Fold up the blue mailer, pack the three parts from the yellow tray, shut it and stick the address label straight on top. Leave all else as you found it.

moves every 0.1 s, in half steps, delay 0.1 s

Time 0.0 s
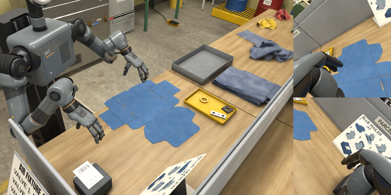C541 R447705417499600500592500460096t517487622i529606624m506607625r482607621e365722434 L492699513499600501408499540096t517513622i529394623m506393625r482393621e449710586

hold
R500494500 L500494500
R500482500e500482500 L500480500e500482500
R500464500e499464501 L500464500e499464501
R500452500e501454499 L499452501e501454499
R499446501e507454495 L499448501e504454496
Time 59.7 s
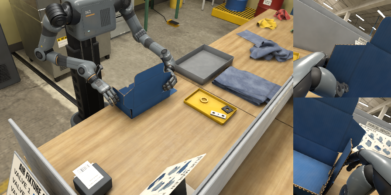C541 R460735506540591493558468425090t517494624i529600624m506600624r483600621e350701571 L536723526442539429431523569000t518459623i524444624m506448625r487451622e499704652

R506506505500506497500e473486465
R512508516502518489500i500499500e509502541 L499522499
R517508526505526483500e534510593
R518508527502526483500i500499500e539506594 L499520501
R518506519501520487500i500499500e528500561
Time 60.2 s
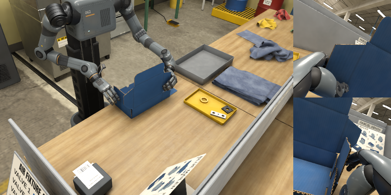C541 R462735510548587487542465416090t517494624i528600625m506600624r483600621e354702582 L536723526441539429431523569000t518459623i524444624m506448625r487451622e500704652

R519502506500510494500e514502518
R522498493496504499500e506506487
R525496485494500500500e507510474 L499520499
R526494486493496502500
R526494492490494505500
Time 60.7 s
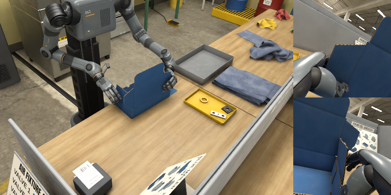C541 R467734508549585482537461416089t517493624i528598625m506600624r483600621e358704582 L536723526442539429431523569000t518459623i524444624m506448625r487451622e500704652

R527494500486490506500i500502499
R530496506483482509500e497504473
R530498511481474512500e488504457
R530500511480470517500t500501500i500502500e476500435
R527502511482468516500e472496421
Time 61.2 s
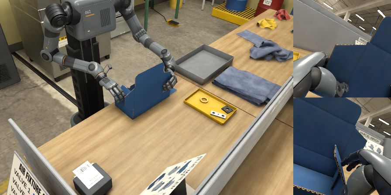C541 R472733509544586476552453429092t516492623i529601624m506600624r483600621e358705575 L536723526442539429431523569000t518459623i524444624m506448625r487451622e500704652

R523502510488470516500i500499501
R520504510492472515500t501503500
R520506510494472513500i500497500
R519510509495474514500i500497500
R519510509495476514500t501503501i500497501 Lt502474488i499517493
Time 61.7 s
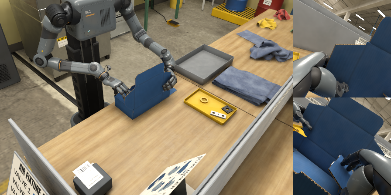C541 R476733511539589479573456448091t516492623i529601624m506600624r483600621e354703555 L536723526442539429431523569000t518459623i524444624m506448625r487451622e499704652

R517510508495476514500t501504501
R515512508497476516500
R513514506498476520500i500498500
R512514505501478523500t501504501i500498500
R510510504504482525500t501504502
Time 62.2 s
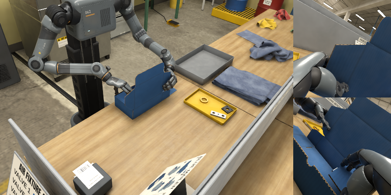C541 R479735514529594484589467467089t517493623i528599625m506600624r483600621e356697535 L536723526442539429431523569000t518459623i524444624m506448625r487451622e500704652

R506506503504484528500
R503500500506488532500i500501500
R501494499507490536500
R497488497509492538500i500501500m500499501
R494486495510492539500t499500500m500498501
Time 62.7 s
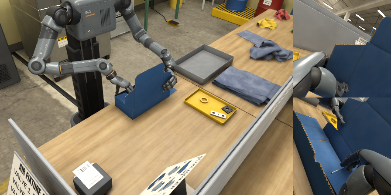C541 R478733514501600491597497476088t518496625i528599625m506602624r483600621e366690517 L536723526442539429431523569000t518459623i524444624m506448625r487451622e500704652

R493486496510490533500t499499500
R493490493508488524500t499497499
R491496489505482513500m500497500
R491500483505474507500
R492502482504468504500
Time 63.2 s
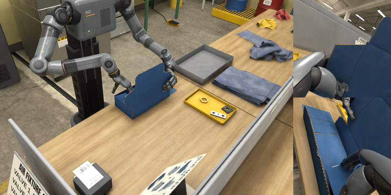C541 R474730512484599495598516492090t517494624i528600625m506600625r483600621e371683509 L536723526442539429431523569000t518459623i524444624m506448625r487451622e500704652

R495504482503464503500
R495506482503462503500
R495504482504464501500
R498506482506464500500
R501508482506464497500 Lt501475488r500506497
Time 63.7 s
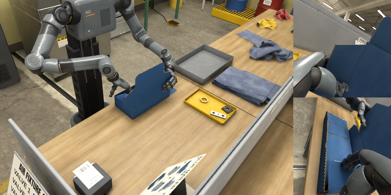C541 R473730507486599492595516527090t517494624i528600625m506600624r483600621e370676504 L536723526442539429431523569000t518459623i524444624m506448625r487451622e500704652

R501510482507466493500
R501510482509466490500
R503512481512466487500
R505514483512468487500
R505514483513472485500
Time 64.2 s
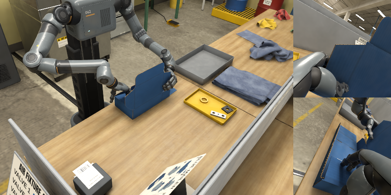C541 R473732503498600498583502556089t517493624i528600625m506599624r483600621e370673502 L536723526442539429431523569000t518459623i524444624m506448625r487451622e500704652

R506516481515474484500m500500501
R506516484512480484500
hold
hold
hold
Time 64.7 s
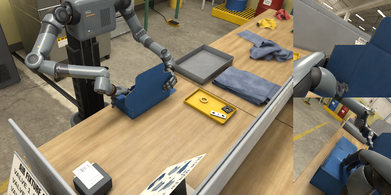C541 R474734500509599507574489567090t517493624i528600625m506600625r483600621e372675502 L536723526442539429431523569000t518459623i524444624m506448625r487451621e500704652

R507506501501498501500t500505500i500496500m500496500r500495500
R511508502
R514510502501496499500t500504500i500496500m500496500r500495500
R516508501501496499500t500504500i500496500m500496500r500495500
R516508501500496500500t500504500i500496500m500496500r500495500
R516508501500496500500t500504500i500496500m500496500r500495500
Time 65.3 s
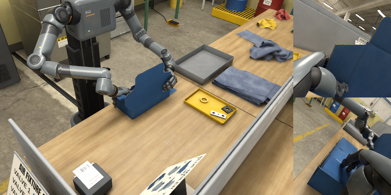C541 R476735501509599509571487569077t517500624i528593625m506594625r483593621e375676502 L536723526442539429431523569000t518459623i524444624m506448625r487451621e500704652

R513508501501496499500t500504500i500496500m500495500r500495500 L499522499
R513510501t500503500i500496500m500495500r500495500
R511510499500498500500t500503500i500496500m500495500r500495500
R508510500t500503500i500496500m500495500r500495500
R507512501t500503500i500496500m500495500r500495500
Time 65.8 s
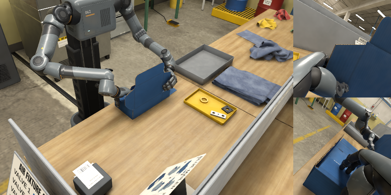C541 R479736502510599510569486571066t517505624i527587625m506588625r484585621e378677503 L536723526442539429431523569000t518459623i524444624m506448625r487451621e500704652

R506516500497500503500t500503500i500496500m500495500r500495500
R504520498492500509500t500504500i500496500m500495500r500495500
R504522498487500515500i500501500m500501500r500495500
R503526497477500522500t499504500m500501500r500495500e514484488
R500530497470500530500t499504500m500502500r500495500
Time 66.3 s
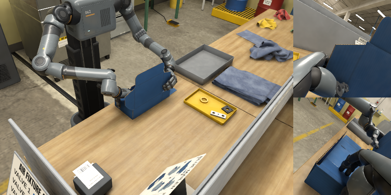C541 R479740501500600499569500572058t517511624i527585625m506585625r485577621e381676501 L536723526442539429431523569000t518459623i524444624m506448625r487451621e500704652

R498528496468500533500t500504500r500501500
R500522500468500533500t500504500r500502500
R501516499477500522500t500504500
R503512500488500511500t500504500
R503510500t500504500
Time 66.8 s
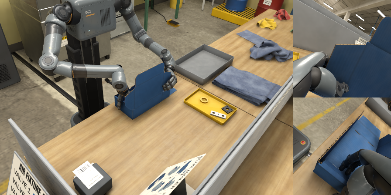C541 R478744500479595478566531568053t517516624i527585625m506586624r485578621e389674500 L536723526442539429431523569000t518459623i524444624m506448625r487451621e499704652

R503508500499500501500t500504500
R503508500
R501508499503500500500t500504500
hold
R500506497503500497500t500504500 Lt500475488r501507497
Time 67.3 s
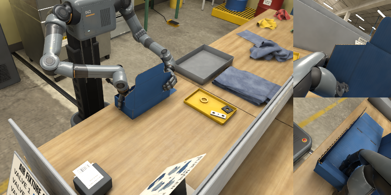C541 R478745501479595477566531568048t517521624i527585625m506586624r485578621e390675500 L536723526442539429431523569000t518459623i524444624m506448625r487451621e500704652

R500506497503500497500t500503500
R500506497504500498500t500504500
R501506496506500497500
R501506496504500496500t500504500
R500504497504500496500t500503500
